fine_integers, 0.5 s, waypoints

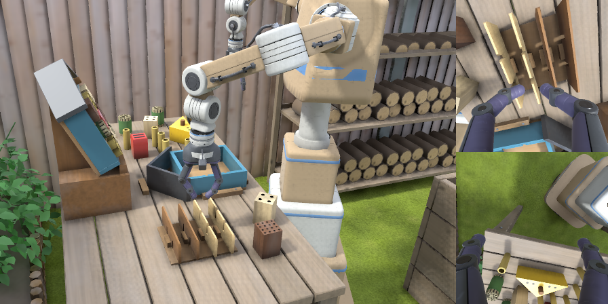R 300 -332 191, 0 0 -100, -58 82 0, 126, tips 0 -74 146, 0 74 147. L 344 463 130, 0 -1 -100, 98 17 0, 21, tips 0 20 146, 0 -18 146. Base. Camera 244 1413 715, 3 -90 -44, -100 -6 4
30049,-33161,19067,9544,-29924,27,12610,0,-7440,14611,0,7367,14673,34438,46314,12973,20182,24033,-94,2081,0,1959,14571,0,-1782,14642,0,0,0

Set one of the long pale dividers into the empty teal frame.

30051,-33156,19068,9544,-29927,19,12610,0,-7436,14613,0,7360,14675,33258,47900,8563,16998,26386,-83,2161,0,1997,14581,0,-1946,14667,14,5,0
